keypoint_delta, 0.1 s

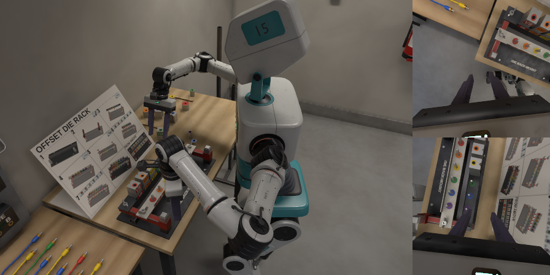R -221 860 1079, -13 95 -27, -93 -2 37, 58. L -103 812 634, 0 100 1, -13 -1 99, 47. Base. Camera 1004, -1 63 77, 100 1 0

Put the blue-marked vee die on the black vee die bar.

R507505555508504513507505512 L500500500500500500500500500 B500500500
